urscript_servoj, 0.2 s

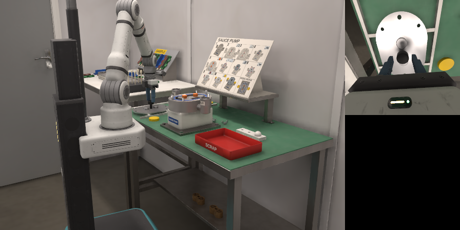R joints -49 22 121 0 38 41, 348 331 74, 0 0 -100, 14 -99 0, 49. Torso joints 420. Base. Camera -307 -1525 529, 38 89 -27, 92 -40 -2
servoj([-0.8555, 0.3797, 2.1048, -0.0008, 0.6589, 0.7118])
rq_move(142)
set_torso([0.420])
set_base([0.000, 0.000, 0.0000])

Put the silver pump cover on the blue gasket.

servoj([-0.8531, 0.4055, 2.1117, -0.0007, 0.6256, 0.7094])
